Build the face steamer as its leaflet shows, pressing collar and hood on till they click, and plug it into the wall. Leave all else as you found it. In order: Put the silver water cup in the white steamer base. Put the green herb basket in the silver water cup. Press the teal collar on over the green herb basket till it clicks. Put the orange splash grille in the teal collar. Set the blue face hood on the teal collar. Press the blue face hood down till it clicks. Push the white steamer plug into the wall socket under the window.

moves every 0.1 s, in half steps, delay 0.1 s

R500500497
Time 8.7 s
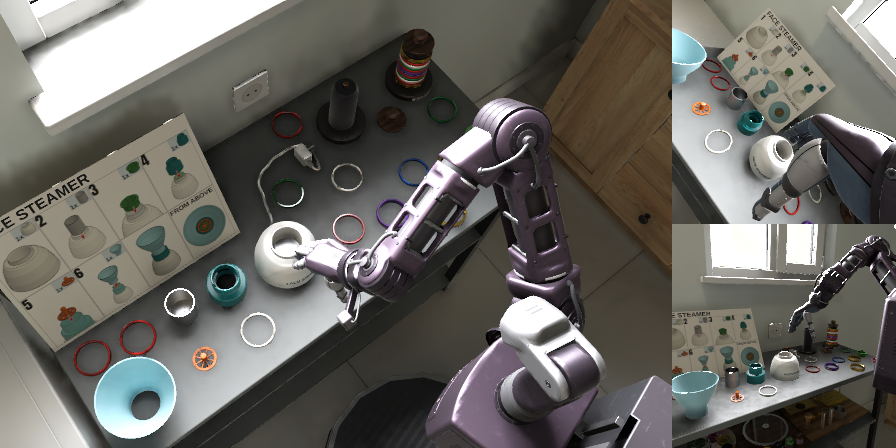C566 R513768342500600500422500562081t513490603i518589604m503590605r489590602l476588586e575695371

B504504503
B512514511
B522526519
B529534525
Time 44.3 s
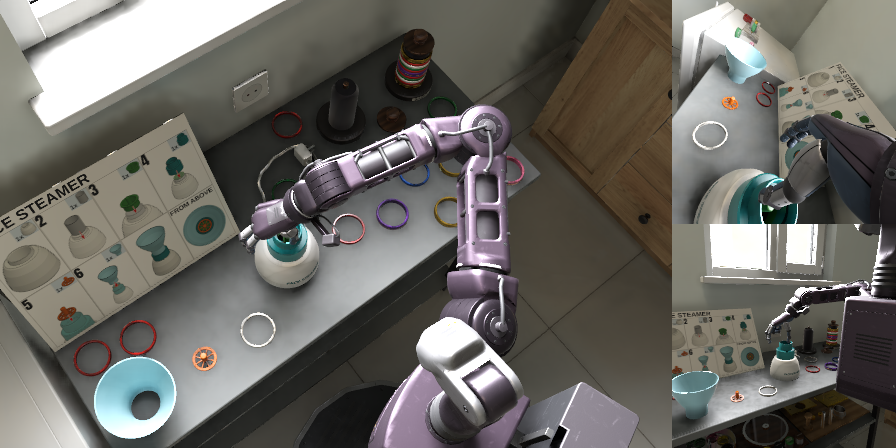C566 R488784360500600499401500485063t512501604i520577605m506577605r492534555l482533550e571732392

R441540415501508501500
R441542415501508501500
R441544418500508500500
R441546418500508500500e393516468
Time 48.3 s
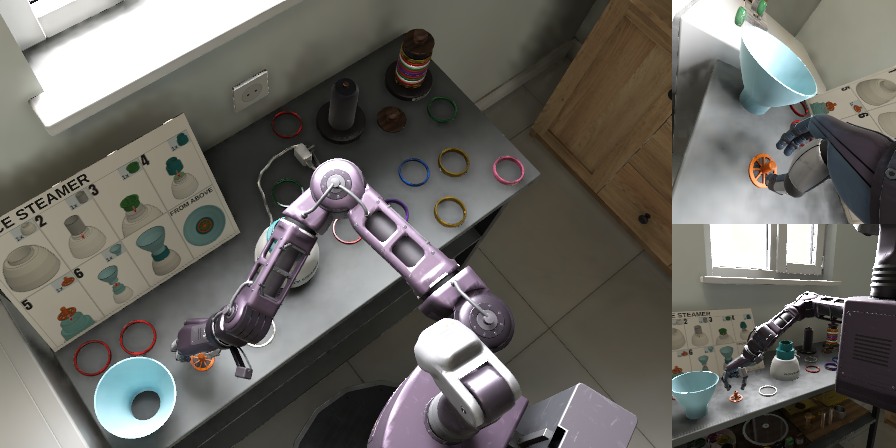C566 R458814321500600500400500497033t512517604i520562606m505562605r492534556l482533550e519748374

R501526496
R503514497
R501506499
hold
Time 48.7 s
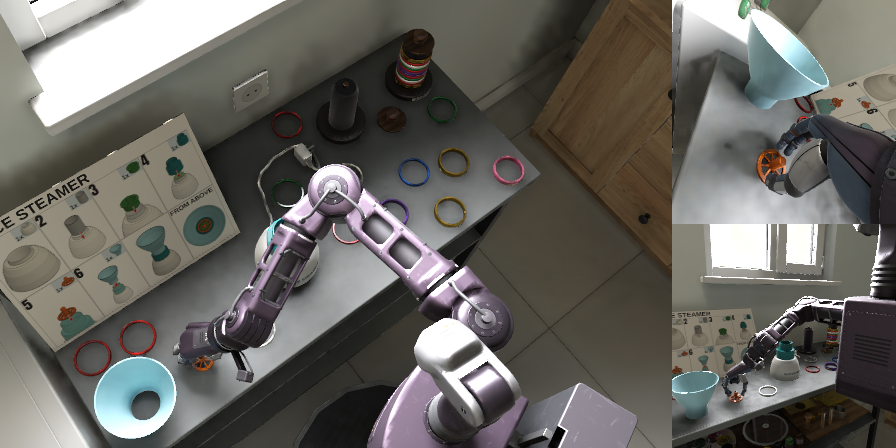C566 R459818320500600500400500497033t512517604i520562606m505562605r492534556l482533550e519751374

hold
R500498497
Rt500505500i500494500m500495500
hold
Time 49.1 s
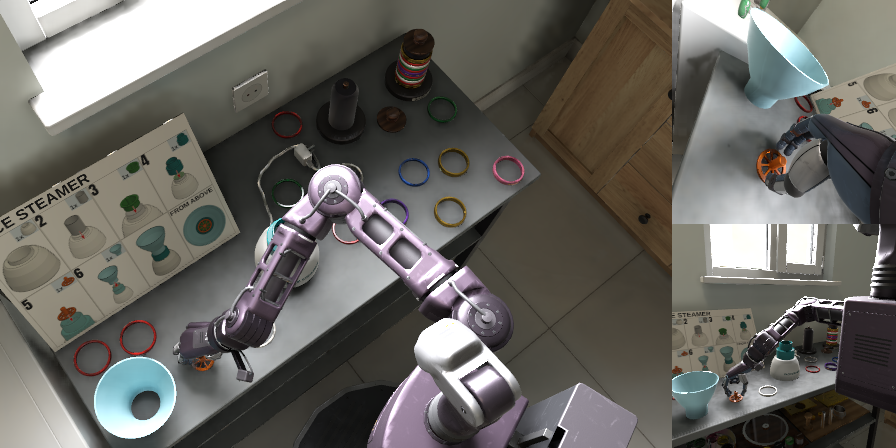C566 R459818320500600500400500497031t512518604i520561606m505561605r492534556l482533550e519751373

Ri500494500m500495500
Rt500504500i500494500m500495500
Ri500494500m500495500
Rt500504500i500494500m500495500
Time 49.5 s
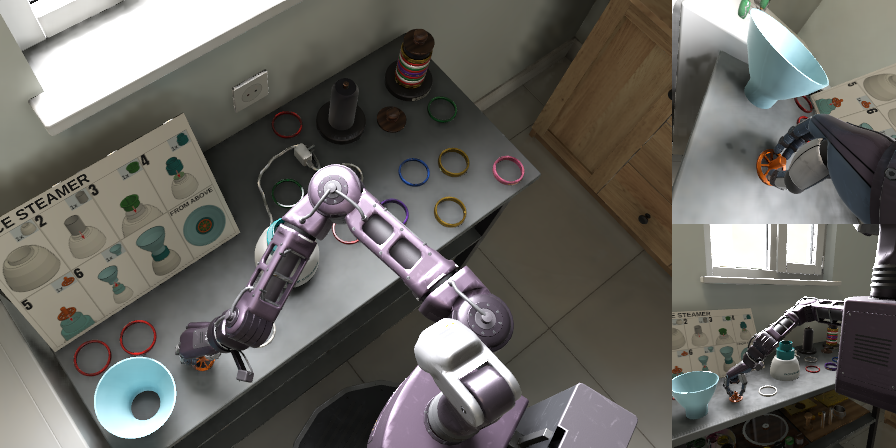C566 R459818320500600500400500497018t513523604i520552606m505554605r492534556l482533550e519751373

Rt500504500i500494500m500495500
Rt500504500i500494500m500495500
Rt500504500i499493499m500495500
Rt500504500m500495500
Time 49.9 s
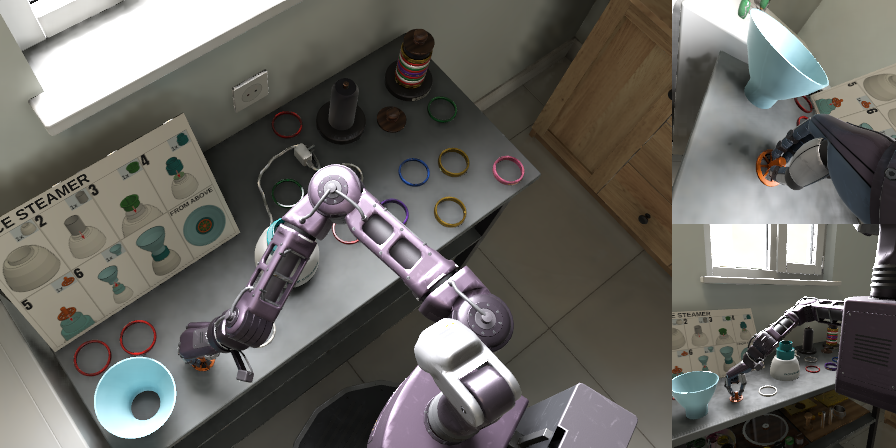C566 R459818320500600500400500497007t513527604i520545606m505548605r492534556l482533550e519751373

Rt500501500i500498500m500499500
Rt500506498i499498499m500498498r500500499l500500499
Rt501510496i499496498m500496497r500500497l500500498
Rt501512496i498495498m500495497l501500498
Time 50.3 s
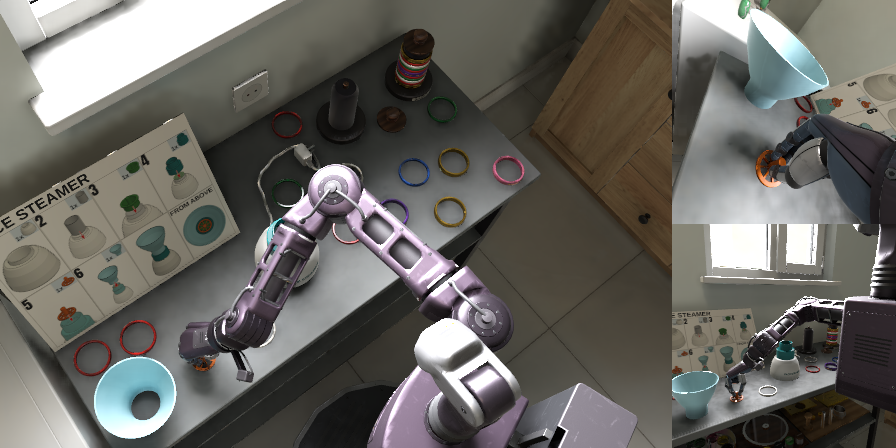C566 R459818320500600500400500497005t513528604i520544605m505547605r492534555l482533549e519751373

R501488499i499495498r500500498l501500498
R504468501500498500500i499494498m499494498r500500498l501500498
R511446511500494500500r500500498e520450517
R521430524500492500500m499494497r500500498l500500498
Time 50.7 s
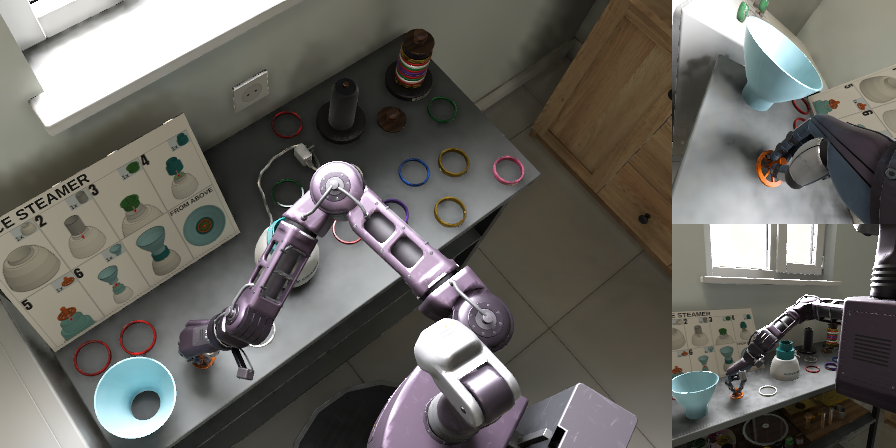C566 R459812321500600500400500495003t513530604i520542605m505548605r492534552l483533547e521746375

R532424541500490500500
R542422554500488500500i499497499m500493497r500500498l500500498
R551422565500486500500
R555424570500486500500r500500498l500501498
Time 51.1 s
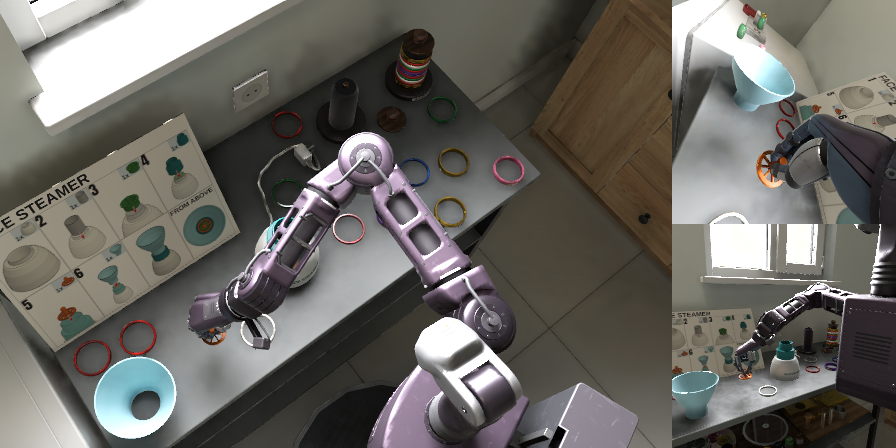C566 R467797332499600500401499487003t513530604i520542605m505547605r492534550l482533545e535735383

R558430572500486500500e606456533
R559436574501486499500
R560440575501486499500r500501499l500501499
R562446580501486499500
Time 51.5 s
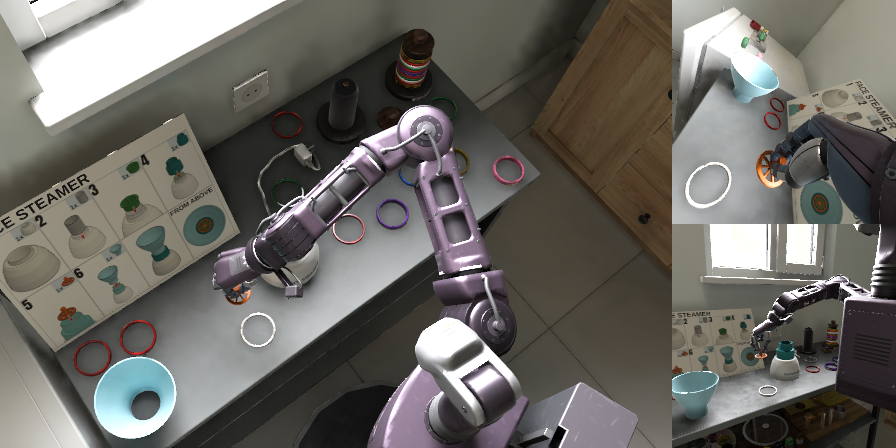C566 R479784347499600500403499478003t513530604i520542605m505547605r492534548l482534543e557728390

R563452581499486499500
R565458582500486497500
R560468578501486499500m500493496r499501499
R553482571501488499500
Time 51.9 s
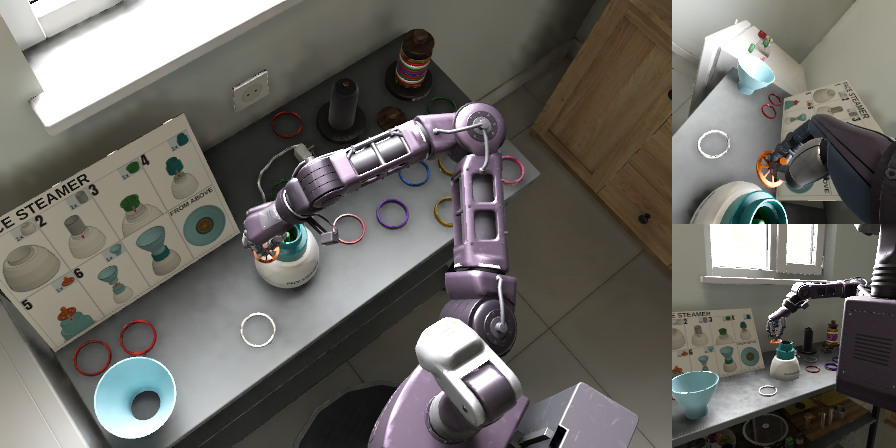C566 R492775364499600500405499468003t513530604i520542605m505547605r492535547l482535543e577732392

R542502554501492499500e551518497
R527520536501494499500
R514522517
hold
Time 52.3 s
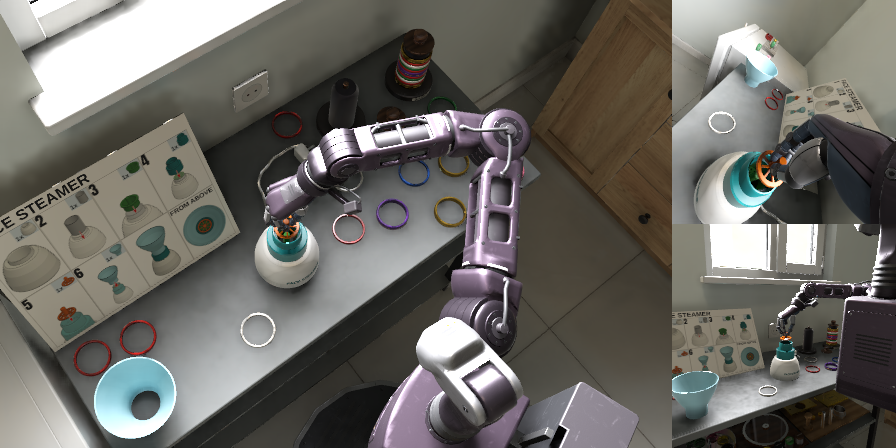C566 R498777372499600500407499464003t513530604i520542605m505547605r491535547l482535543e585736392

R500504500
hold
R499500499500498500500
hold
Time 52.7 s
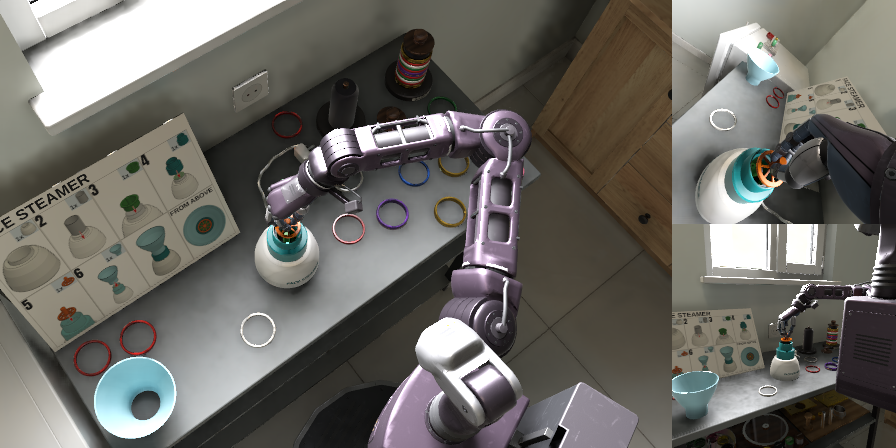C566 R498778373499600500407499464003t513530604i520542605m505547605r491535547l482535543e585736392

hold
R500502494500500503500
R500506494501500504500
R500510494501500507500
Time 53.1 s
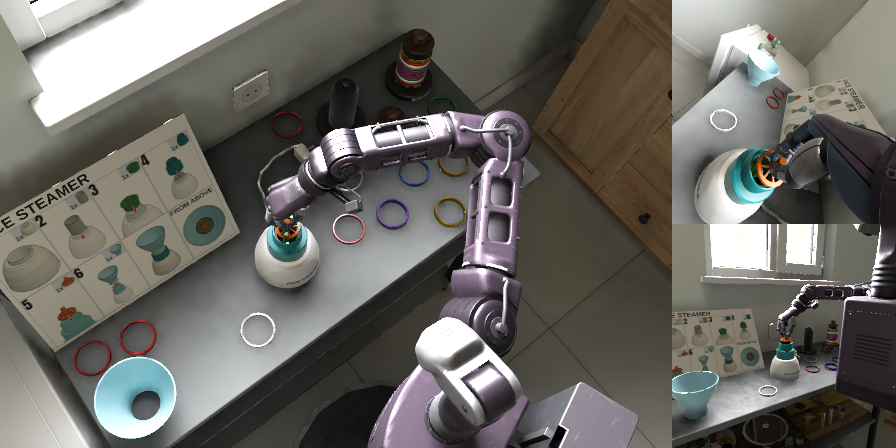C566 R498779372498600500407498463003t513530604i520542605m505547605r491535547l482535543e585736392

R500510494501500507500
R500516494
R500520497
R500524497
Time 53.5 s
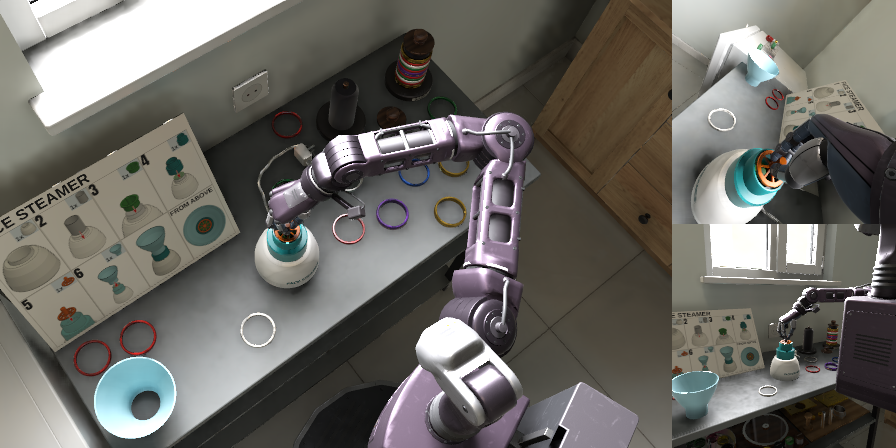C566 R498782372495600501407495463003t513530604i520542605m505547605r491535547l482535543e586738392

R500520497
R500512497
hold
hold
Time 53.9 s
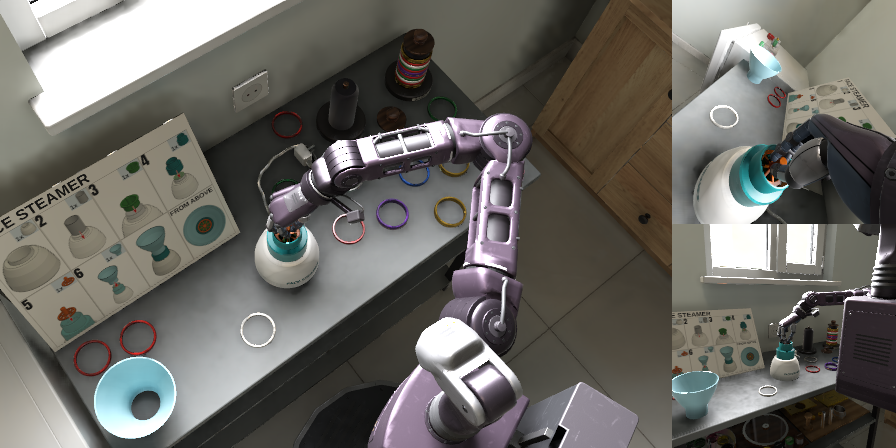C566 R498785372495600501407495463003t513530604i520542605m505547605r491535547l482535543e586739392

hold
Rt500505498i499499499m500496498
Rt500501500i500500501m500499500
Rt500498500i500502500m500502500
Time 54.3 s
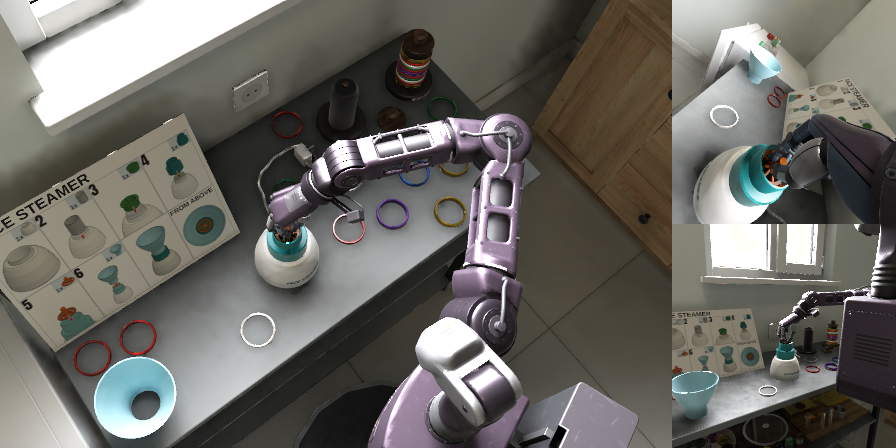C566 R498785372495600501407495463004t513529604i520543605m506548605r491535547l482535543e586739392

Rt500496500i500504500m500504500
Rt500490500i501516500m500510500r500500501l500500501
Ri500516500m500510500r500499505l501498502
R499498499t500496500i500510500m500506500r500499504l500498504
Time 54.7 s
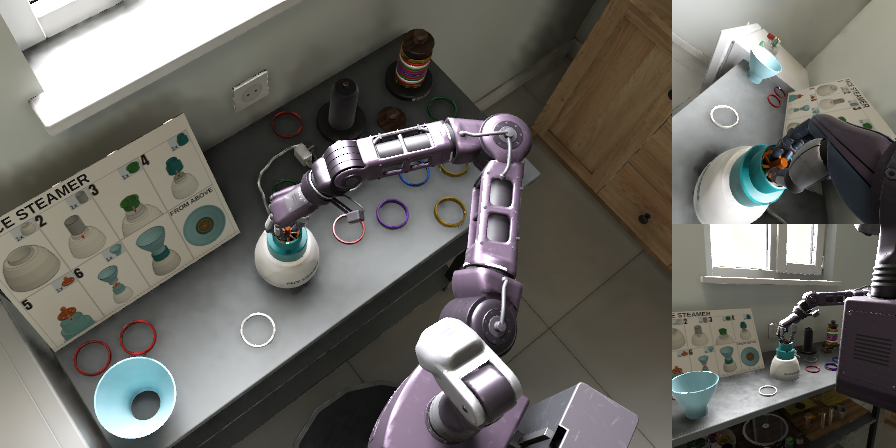C566 R498785372495600501407495463021t513522604i520554605m506557605r491535549l482534544e586739392

Rm500501500l500499502
Rt500498501i500504501r500498503l500500502
Rt500498501
R499490496i500504501
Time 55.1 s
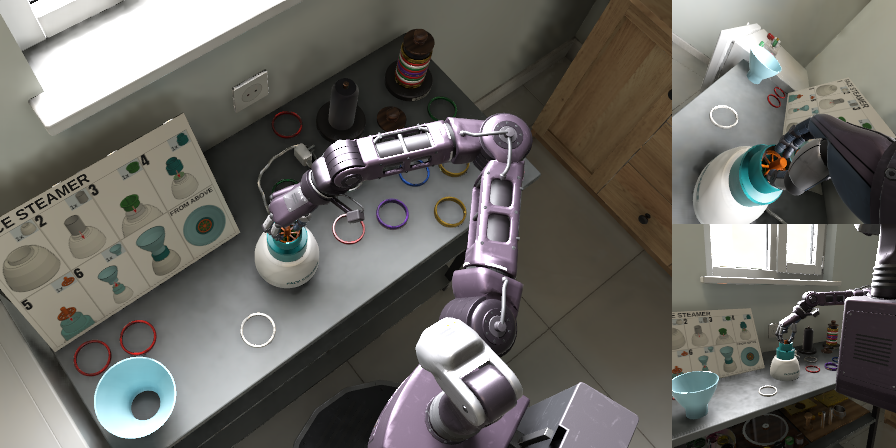C566 R498784372495600501407495463023t513522604i520556605m506558605r491533553l482533547e586739392

R499472496t500497501r500500501l500500501
R485466482499496504500t500499500i500503500r500501501l500500501
R463476457494490508500i500499500l500500501
R442492436490484513500r500501501l500500501
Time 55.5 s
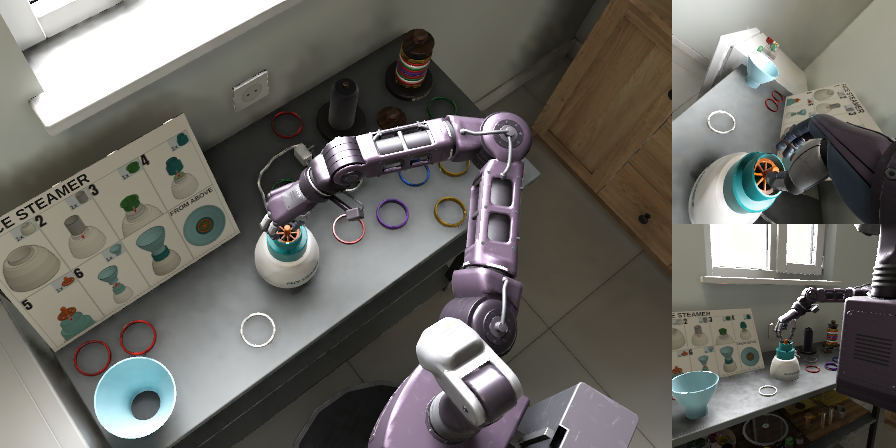C566 R495779368492600499408492461027t513520605i520560606m506558605r492533554l482533548e584737392

R431504422487480515500t500501500l501500501e432492505
R426508416486478517500r500500501l501500501e424490502
R426510416486478517500r500500501e418500499
R427512415487478515500l500500501
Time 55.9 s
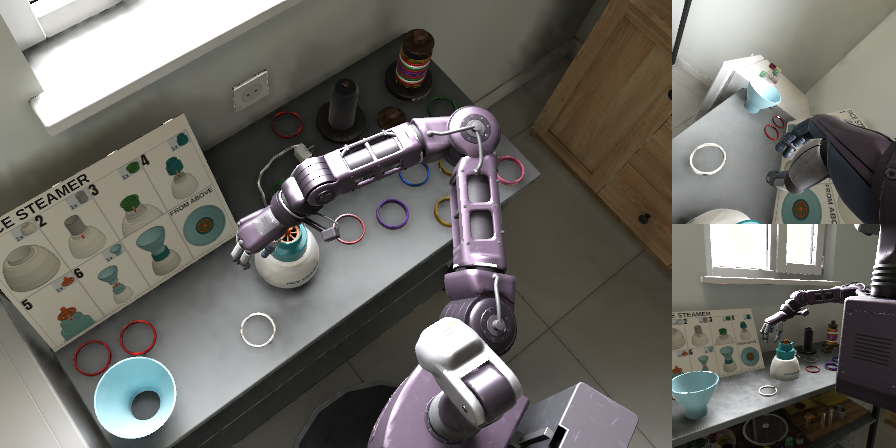C566 R480780352483598488417479449025t513521605i520558606m506558605r492533555l482533549e568736393

R426514413486478517500
R426516413486480517500
R424516415486480517500
R426518416487478518500e414550478
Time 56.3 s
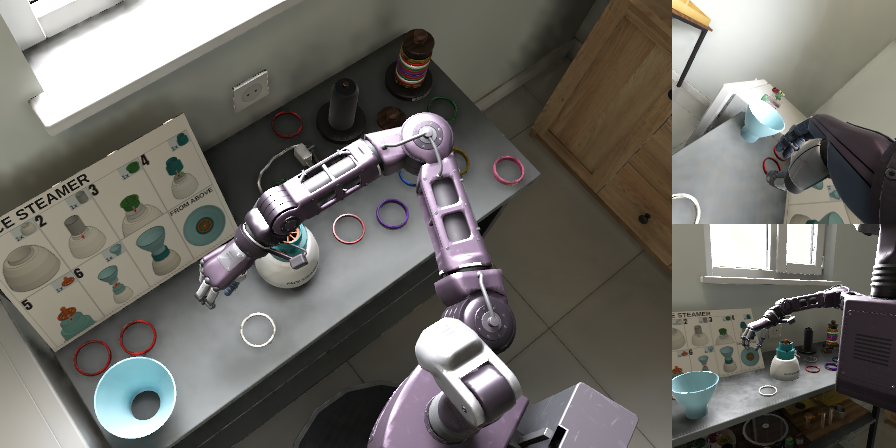C566 R465783335475594476428466440025t513521605i520558606m506558605r492534556l482533550e550741391

R427518418487478518500e415558471
R433520423489480517500e421562466
R441520432489484514500
R452516446490488513500
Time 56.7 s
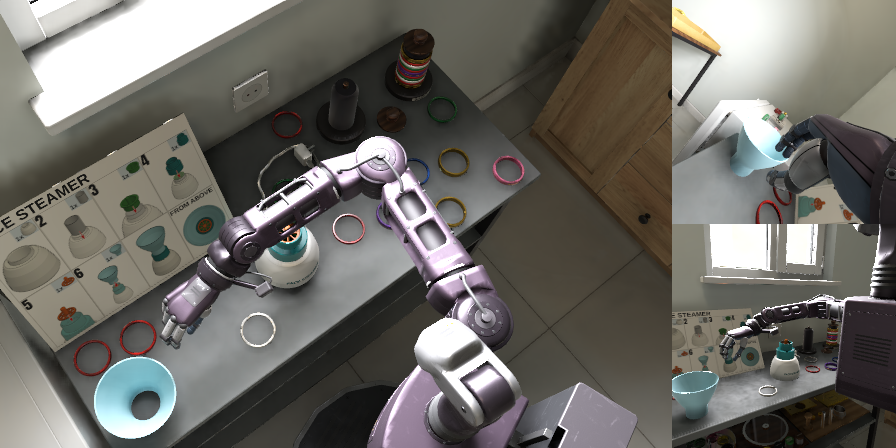C566 R451787320470588464441453434025t513521605i520558606m506558605r492534556l482533550e534753384

R466516460493490510500
R479512473
R492506486497498503500
hold
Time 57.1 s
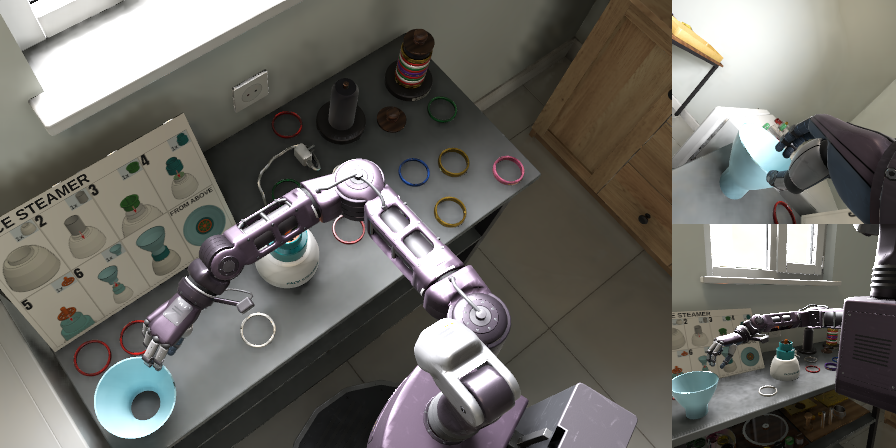C566 R446789314468586460446448433025t513521605i520558606m506558605r492534556l482533550e529761380

R501500499500500500500
hold
hold
R497512494
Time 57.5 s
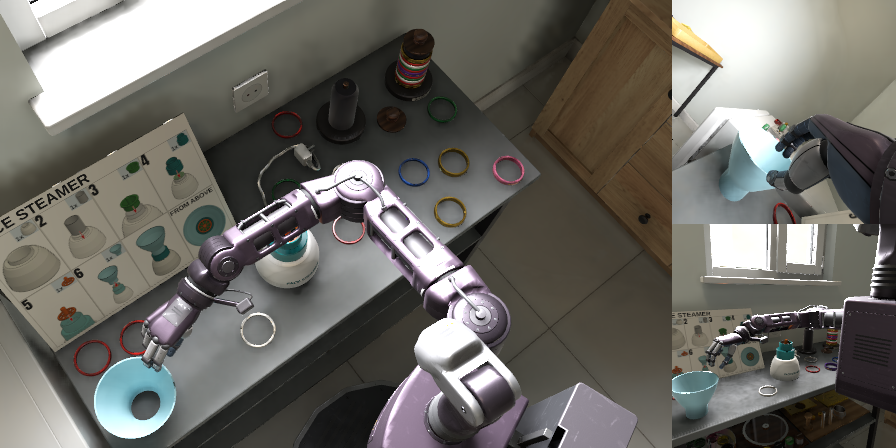C566 R446789314468586460446448433025t513521605i520558606m506558605r492534556l482533550e529761380

R497526491
R496538490
R496542487
R496538487
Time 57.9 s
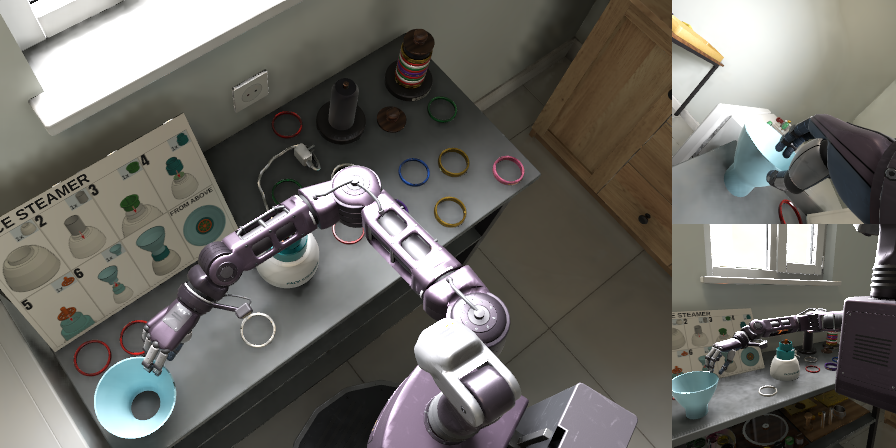C566 R445796312468586459446448433025t513521605i520558606m506558605r492534556l482533550e528766378

R496528490
R497516494
hold
hold
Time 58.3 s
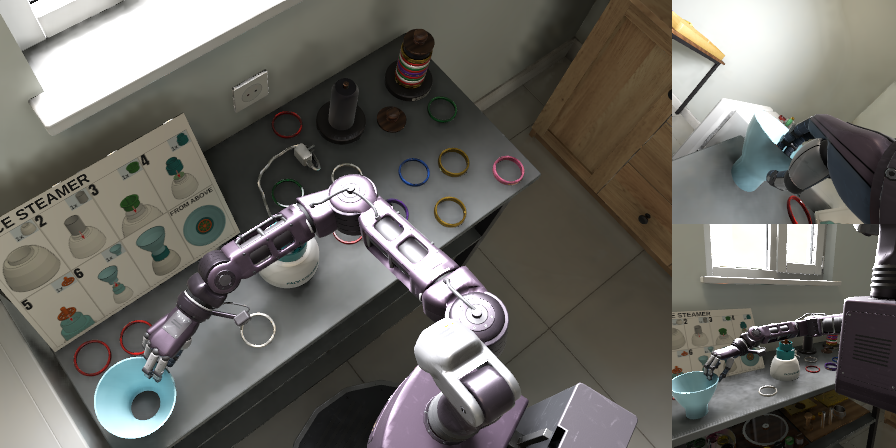C566 R445800312468586460446448433025t513521605i520558606m506558605r492534556l482533550e527769377

hold
Rt500505500i500493500m500495500
hold
Rt500505500i500493500m500495500
